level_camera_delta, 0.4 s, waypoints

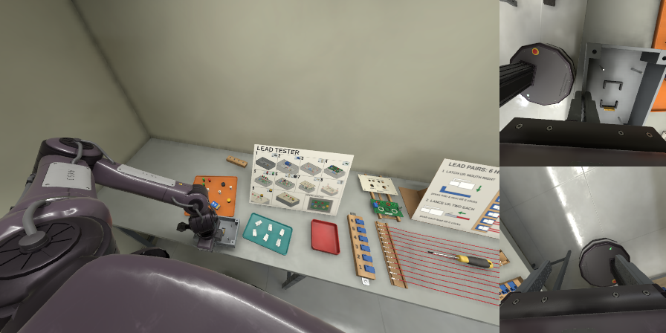R 446 596 -177, 0 100 0, -49 0 -87, 110. L -144 699 211, 0 100 0, 15 0 99, 4. Base. Head 23 49. Camera 757, 0 75 66, 100 0 0

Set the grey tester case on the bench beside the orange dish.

R500500500 L501506500501499500496 B500500500
